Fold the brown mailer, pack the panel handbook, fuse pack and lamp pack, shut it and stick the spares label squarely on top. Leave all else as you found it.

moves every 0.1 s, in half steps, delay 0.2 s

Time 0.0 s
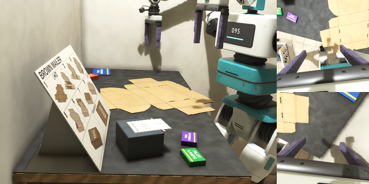C518 R527566685500600500457500590128e600481693 L573541528500600500457500590128e622490474

hold
B500500506
B500500520
R499500499 B500500537
B500500552
R499500496 L501500499 B500500560
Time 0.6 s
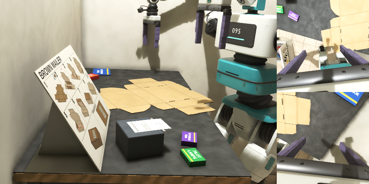C518 R523566680500600500454500589128e597481692 L575541526500600500454500589128e625490473

L501500499 B500500561
B500500555
B500500542
R500500503 B500500524
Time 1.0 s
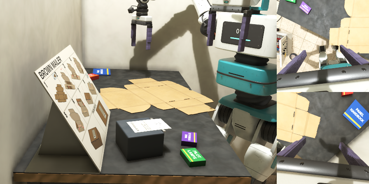C518 R510566660500600500441500581128e580481682 L585541515500600500441500580128e644490471

hold
R501500504 L499500501
L499500501
hold
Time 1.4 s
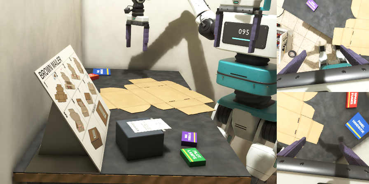C518 R504566648500600500434500575128e572481676 L592541510500600500434500575128e654490472

hold
R489538466477482494460e470564541 L496518484501496501460
R481578432455464488460 L491538467501490501460
R477596416445458484460 L488546462501488501460
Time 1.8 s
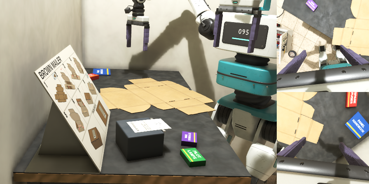C518 R505566648500600498433501574128e573481676 L591541510500600500434500575128e654490472

R480588413446458485500 L489544460503488503500
R486576405453462489460 L492544460501488504460
R490562398465468492460 L491544462501488504460
R499540390485480496460 L489544460503488503460
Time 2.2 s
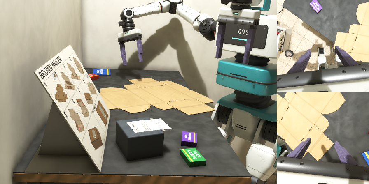C518 R500586630518591463417535543088e557506685 L589551502498600502428497569082e656496467

R509520383501492501460 L491544459501488501474
R516504381511498506471 L492544460500488503500e513518487
R515498383514500506500 L491544462501488504500e514518489
R512498383515502507500 L488544462503490503500
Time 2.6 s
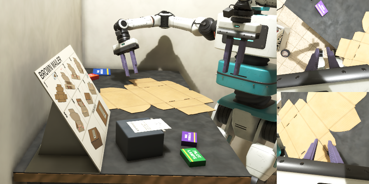C518 R501593606526587458413540528029e544528681 L587560493496600503422495562028e659502464

R510498381515502507500 L489544460503488503500
R513496381517502506500 L491542459501488504500
R516496381515502504500 L491544462501488504500
R516498381514500506500e458518373 L491544462501488501500
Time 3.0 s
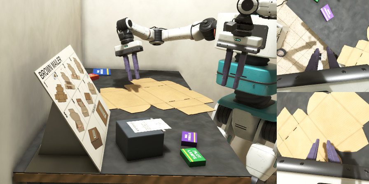C518 R504593580521592468411532533028e532550664 L585570485493600504417492555028e661507461

R515498380514500506500e465492378 L491544462501488501500
R515496383515502507500e472474377 L491544462501490504500
R515496383515502507500e482466375 L491544462501490504500
R515496383514500506500e496470370 L492548466501490501500
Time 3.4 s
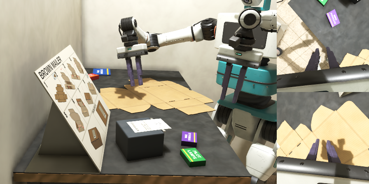C518 R507592554517596480410524537028e523555636 L583580476492600505412490547028e662512459

R515500386514500506500e511472367 L492552472501492501500
R514520397513500504500 L495554483500494503500
R510536415510502504500 L499554493
R506528452 L500534500
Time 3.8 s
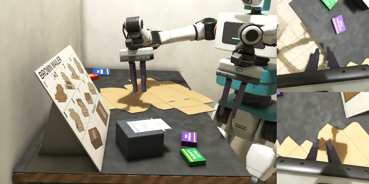C518 R511592529513599492410515540028e522548607 L581590470490599506410488541028e663517458

R502512484499500501500
hold
hold
R500502500500500500500
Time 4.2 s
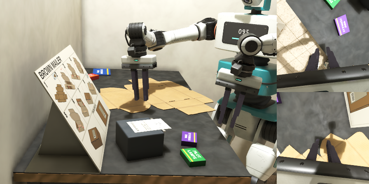C518 R512596521511599495410512541028e526546593 L581596469489599505409488541028e663521457

hold
B500500497
B500500488
B500500476
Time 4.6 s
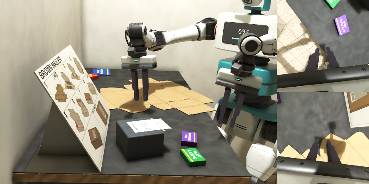C518 R512596521511599495410512541028e526547594 L581596469489599505409488541028e663520457

R497500503 L499500501 B500500463
L497500503 B500500452
B500500442
B500500434
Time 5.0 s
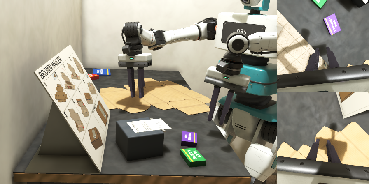C518 R508596530511599494412512547028e527547602 L574596474489599506412488547028e654520456

R500500503 B500500428
L499500501 B500500425
B500500424
L500500500500502500500 B500500425
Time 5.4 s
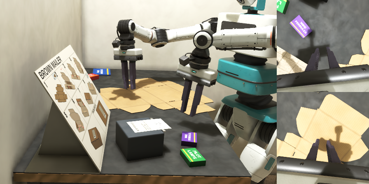C518 R498596562509599492425512565028e532547625 L550596493491599508425488565028e629520457

B500500428
B500500433
B500500441
B500500450
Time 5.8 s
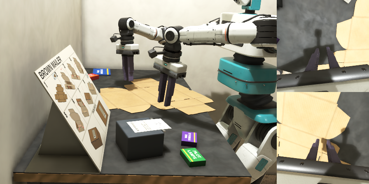C518 R497596592507599490439512579028e544547650 L533596513493599510440488579028e600520464

R500500497 B500500461
L500500497 B500500473
R500500497 B500500486
R500500497 L501500496500498500500
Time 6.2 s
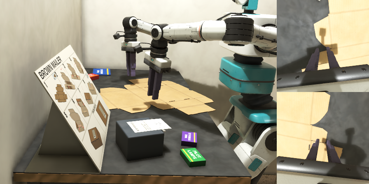C518 R500596616506599489453512587028e555547665 L523596533495599511454488588028e581520473

hold
hold
hold
hold
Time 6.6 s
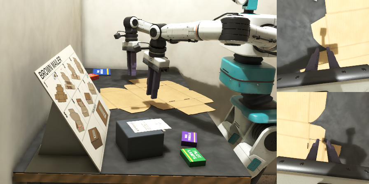C518 R500596618506599489454512588028e557547667 L522596534495599510454488588028e579520474

R499536496500498500500 L503536497
R497570491 L503570494501498501500
R497570494 L503570494
R499544499 L501546499
R500522500 L501520501
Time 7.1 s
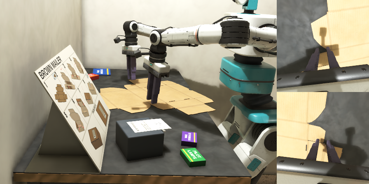C518 R500604617506599489454512588028e557550666 L523604534494599511454488588028e579524474

L500512500
hold
hold
R510510496 L493510510
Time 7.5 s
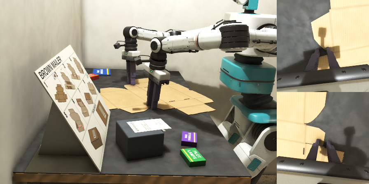C518 R500608617505599490453512588028e558552665 L523608533494599511454487588028e578526474

R521508493 L486506517
R531506498497508497500 L470506521501506501500
R532506505497516497500 L459506518501514501500
R530506508499520496500 L455506511503516503500
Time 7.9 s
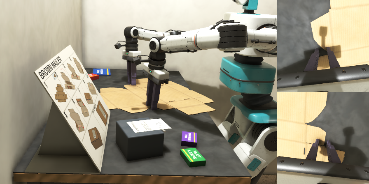C518 R500608617504599490453511588029e558553666 L523608534495599510453489588030e577526475

R525506506500520497500 L453504504503516503500
R525506503500520497500 L455504499503516503500
R527506499499522496500 L458506496501514504500
R527506493499522496500 L458506494501512504500
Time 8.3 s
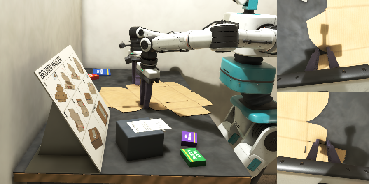C518 R506608617503599489463511592028e561556672 L516608537497599510461489591028e572527481

R526506489499520496500 L458506491500512503500
R526506483499520496500 L459506489500512503500
R527506479499520496500 L459506487500512503500
R527506474499520496500e504506501 L459506484501510501500
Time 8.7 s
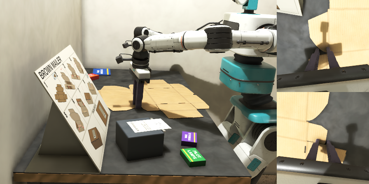C518 R511608617501599488479511597028e563558675 L507608536498599511471489595028e569529486

R527506468497520497500 L459506481501510501500
R527506462497520497500 L462506478500510503500
R529506458497520497500 L464506477500510503500
R529506452497520497500 L464506474500508503500
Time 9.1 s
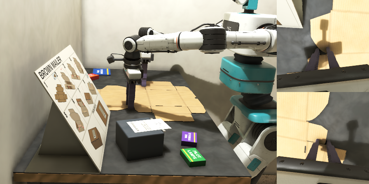C518 R516608612499599489494511599029e564560675 L499608533499599512478488597027e566531491

R525506451497520497500 L465506473500506503500
R516506465 L478506480
L490504484500504503500
R497506500 L505492470498508513500
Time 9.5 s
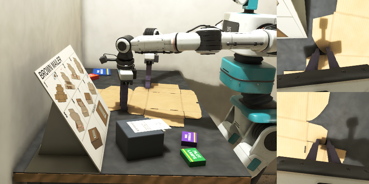C518 R521608604498599489509511599029e563562671 L493608529498599512483488598027e564532496

R487504510 L522480448497514520500
R474506517 L545478434500522517500e562472398
R466506519499502501500 L558492433500528506500
R471506514 L557514456500526500500
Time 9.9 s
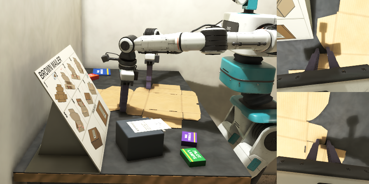C518 R522608603499599488510512599028e563562671 L494606522491599511490488599028e569530486

R483508505 L547528485500520497500
L530522499500512497500
hold
hold
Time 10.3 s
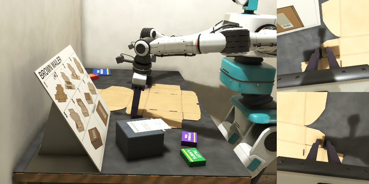C518 R518608605500599488511512599028e562562671 L506608512490599513509488599028e580529472

hold
R488506484503500503500 L497506520499500499500
R485504467504502501500 L494502534496502501500
R489492466508502500500 L492490532491502503500
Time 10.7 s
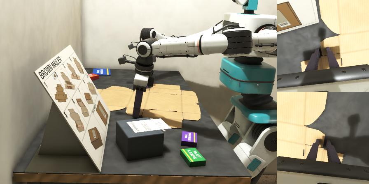C518 R518608605500599488511512599028e562561671 L507608512490599513511488599028e581529471

R493478476511500500500e478462466 L495476518486500503500
R496462476514498500500e475444466 L500464525486500503500
R498460477510498502500e479446473 L501464527491500503500
R500478492490498501500e498474521 L501482513510502499500
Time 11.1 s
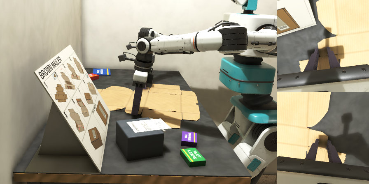C518 R516607602500600498513502599031e558557663 L506606515488599504512498599031e578527474

R501500510470498504500e520508572 L499504493528500495500
R503526520463498505500 L496528482537500495500
R503538520466500505500 L495538480535500496500
R500530500477500502500 L499528501523498498500
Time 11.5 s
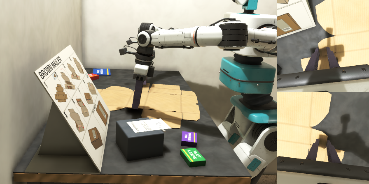C518 R516602601499600494512506599028e558551666 L506602516489599507512494599028e579526474

R496508479 L502508523
R496486473496500501500 L502484525503500500500
R496470479496500501500 L503470520
R498460475 L502460528506502500500
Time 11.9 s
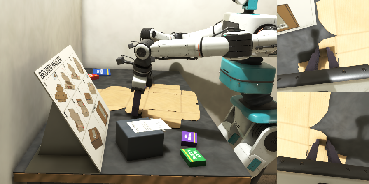C518 R517608602497598478512522597030e563557675 L506607515490597523511478597029e581531471

R498458469 L504462533
R498464463 L504468538
R496470462 L504470538
R496474465497500500500 L504474535
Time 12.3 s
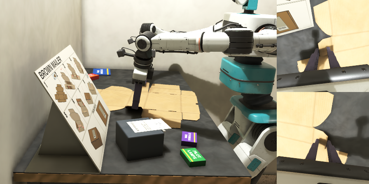C518 R516601600497597478512522597030e561554673 L506601517490597524511477597030e581528471

R496476465 L504478535
R496484462497500500500 L505484537503500500500
R494490459496500501500 L505490540504500499500
R494498459496500501500 L505498543504500499500e491492511
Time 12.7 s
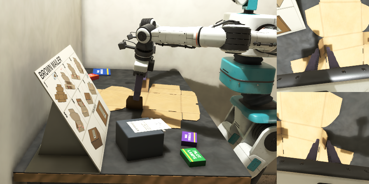C518 R515595592497597476512524596028e558552667 L507595525491596525512476596028e579526473

R495504457494500500500 L505504545506500500500
R495512460493500501500 L505510540507500499500
R495518463491500503500 L505518537510500499500
R495522466493500501500 L504522533
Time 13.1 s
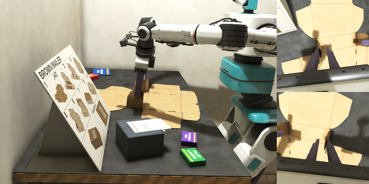C518 R514593582497596473511527596028e556551660 L508593535491596528512473596028e578525475

R495526469494500500500 L504526530506500500500
R496532473494500500500 L504534527506500500500
R498542477494500500500 L502540523504500499500
R497548483e504518496 L501546518
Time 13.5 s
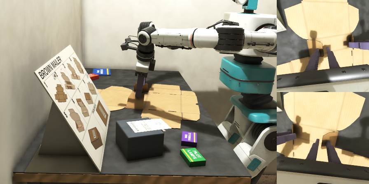C518 R513597576496595469511531594028e556554656 L509597541491594532512469594028e576528476

R499540490 L501540513
R500488506503500500500 L499490493497500500500
R502446523507500499500 L498444477494500500500
R504406541508500500500 L492404457493498501500e511450489
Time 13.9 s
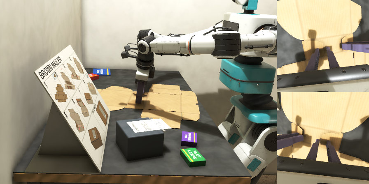C518 R513605571496594466511534593028e557557655 L510605546492594534511467594028e575532478

R513396551508500500500 L502396448490500501500e516446488
R540432550510500499500 L535434435489502494500e530458474
R570476546511500497500 L569480425486504486500e540480461
R584496544511500497500 L587502424485504484500
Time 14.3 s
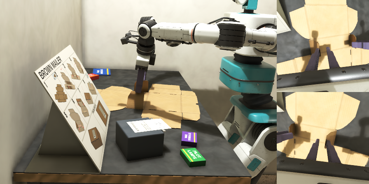C518 R514589579496596472511528595028e555548658 L509588538491595529511472595028e577523476

R588504542511500497500e512494547 L593510429486504488500
R590512535509500497500e513490548 L597522439489502494500
R591520528509500497500e514498540 L600530445492500497500
R593526524509500497500e512506530 L598534449492500497500
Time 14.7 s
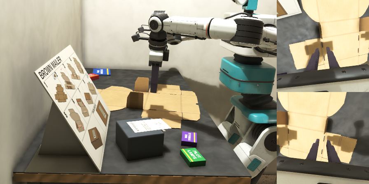C518 R530586589497598480512521597028e557548668 L526586522500598519512481597028e588521466

R592530520507500496500e509494527 L597534451493500498500
R590530518506500497500e508492523 L597534453493500498500
R592528520506500497500 L591530456493500498500
R592528520506498497500 L557520473
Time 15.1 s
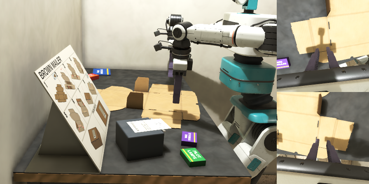C518 R548590594497599484512516598028e560547676 L545592512501599514512486598028e605524455

R585528518506498497500
R551518512
R517506503
L500500500
